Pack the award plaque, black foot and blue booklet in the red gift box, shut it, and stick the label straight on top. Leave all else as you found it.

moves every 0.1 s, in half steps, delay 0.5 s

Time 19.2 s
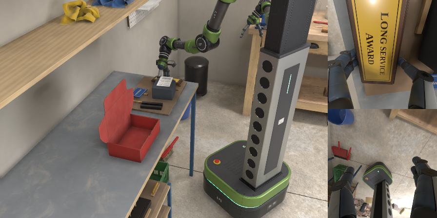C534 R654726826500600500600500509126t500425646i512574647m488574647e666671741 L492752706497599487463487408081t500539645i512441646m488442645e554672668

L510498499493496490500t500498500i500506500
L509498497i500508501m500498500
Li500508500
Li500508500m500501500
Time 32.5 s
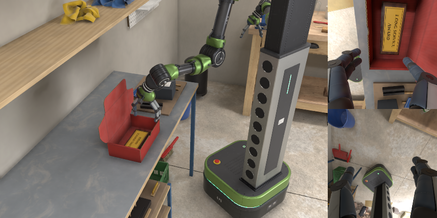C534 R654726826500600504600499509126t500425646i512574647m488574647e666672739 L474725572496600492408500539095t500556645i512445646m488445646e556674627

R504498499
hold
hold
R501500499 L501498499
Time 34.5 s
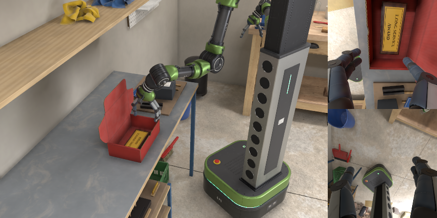C534 R654726826500600505600499508126t500425646i512574647m488574647e666680739 L473724572496600492408500539095t500556645i512445646m488445646e555681627

R501500499e501546513 Le487544490
Re501540513 Le487540490
R501500499e501536513 Le489536491
Re500530511 Le492530491
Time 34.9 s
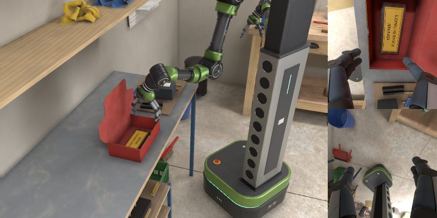C534 R654726826500600505600499509126t500425646i512574647m488574647e666689741 L473724572496600492408500539095t500556645i512445646m488445646e554690626

L501502499
R504502499e500516506 Le494514494
hold
R501502499
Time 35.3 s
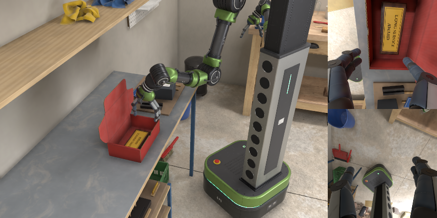C534 R654726826500600505600499509126t500425646i512574647m488574647e666698743 L473724572496600492408500539095t500556645i512445646m488445646e552699624

hold
hold
L501502516496510501500t500491500i500508500m500508500
L499504534491522506500t500487500i500513500m500512500
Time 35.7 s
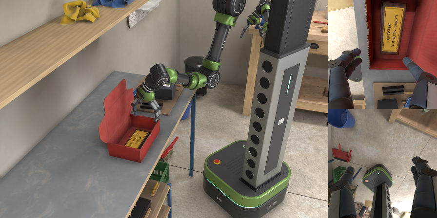C534 R654726826500600505600499509126t500425646i512574647m488574647e667700744 L473725572496600492408500539095t500556645i512445646m488445646e551702623

L498508558486540511500t500492500i500506500m500505500
L496510576481554515500t500493500i500505500m500505500
L496512590476568521500i500504500m500503500
L494514600471576525500t500493500i500506500m500506500
L495516605471582528500t500485499i500512500m500512500
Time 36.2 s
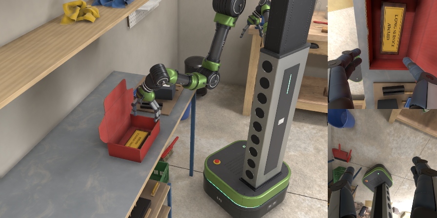C534 R654726826500600505600499509126t500425646i512574647m488574647e667701744 L473725573496600491408500540092t500555645i512446646m488446646e551702623

L497516606471584531500t500500501i500501500m500502500
L502518606474584533500t500504500
L508520609477584536500
L516524612480582539500
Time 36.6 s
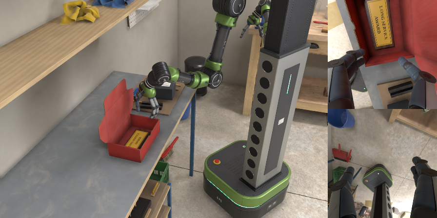C534 R654726826500600504600499508126t500425646i512574647m488574647e667701744 L472726584485598483423499563073t500544645i512455646m488454646e557705630

L526528614482582542500t500501500
L538530614487576541500
L545530610491568539500
R501498499 L546528594495554532500
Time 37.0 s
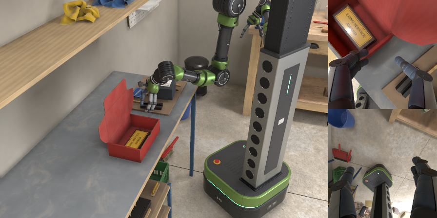C534 R654726826500600504600499508126t500425646i512574647m488574647e667701744 L471729601460590480460503592062t500539646i512460646m488460647e568708640

L541524574498542524500
L527516546500526514500
hold
hold
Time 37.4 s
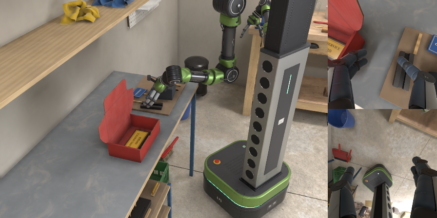C534 R654726826500600504600499508126t500425646i512574647m488574647e667701744 L474733621435576495505510599068t500543645i512458646m488458646e581708648

hold
hold
hold
hold
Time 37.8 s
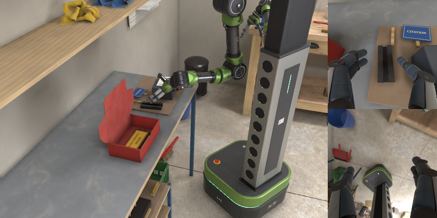C534 R654726826500600504600500508126t500425646i512574647m488574647e667701744 L480737636425565513529516594068t500543645i512458646m488458646e592706654

L500500497
L500502497
hold
hold
L500500497
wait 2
L492524500
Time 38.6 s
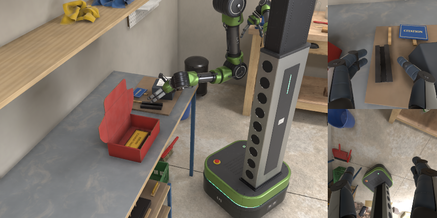C534 R654726826500600504600500508126t500425646i512574647m488574647e667701744 L480737636425564514530516594068t500543645i512458646m488458646e592706654

L483546500500498500500
L482556501
L487550501
L494542500
L499536499
L500524497
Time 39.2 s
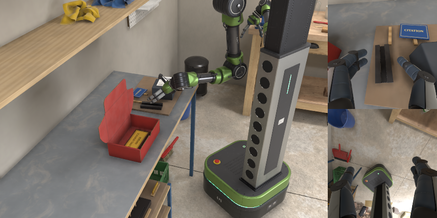C534 R654726826500600504600500508126t500425646i512574647m488574647e667701744 L480739636425564514530516594068t500543645i512458646m488458646e591706654

hold
L500508497
hold
hold
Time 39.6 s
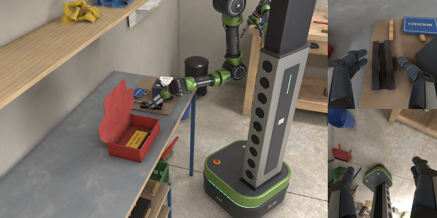C534 R654726826500600504600500508126t500425646i512574647m488574647e667701744 L478748636425564513530516594068t500543645i512458646m488458646e590706653

Lt500496500i500504500m500504500
Lt500488500i500512500m500512500
Lm500512500
Lt500488500i500512500m500512500
Lt500489500i500505500m500505500
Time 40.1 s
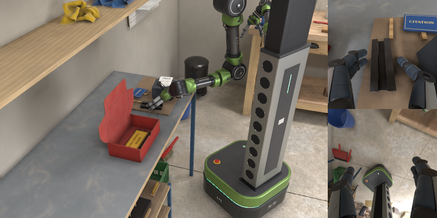C534 R654726826500600504600500508126t500425646i512574647m488574647e667701744 L478749636424564514530515594068t500543645i512458646m488458646e590706653

Lt500495500i500505500m500498500
Lt500499500i500500501m500501500
Lt500496499i500503499m500505499
Lt500490497i500507498m500510498
Lt500486496i500510497m500512497
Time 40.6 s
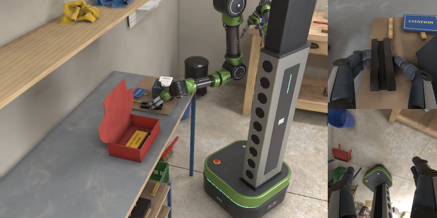C534 R654726826500600504600500508126t500425646i512574647m488574647e667701744 L478749637424564514530515594047t500535645i512470646m488470647e590706653

Lt500486497m500510498
Lm500512498
Li500503500
Li500501500m500513497
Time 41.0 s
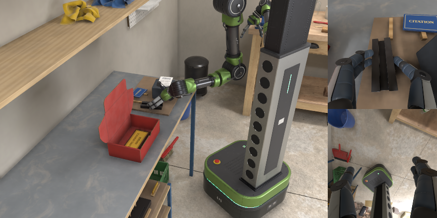C534 R654726826500600504600500508126t500425646i512574647m488574647e667701744 L478749637424564514530515594043t500533645i512474646m488472646e590706653

Lm500514497
hold
hold
L500496497
